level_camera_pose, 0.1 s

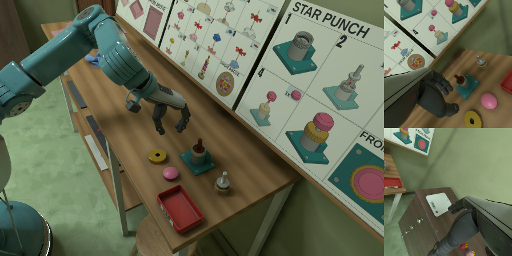R -282 308 178, 0 100 0, 84 0 -54, 96, tips 15 -12 123, 21 106 124, 4 106 125. L -20 463 547, 2 100 2, -92 2 -40, 31, tips 15 -24 125, 23 -69 125, 7 -70 125. Base. Camera 581, 5 64 77, 100 -8 0
R429577295500600500584500446096t500500500i500500500m500500500 L495616387502600502408502460031t500500500i500500500m500500500 B500500500

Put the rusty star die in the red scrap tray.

R430577295 L506616386506600502404506473023t501492498i500504499m500505498
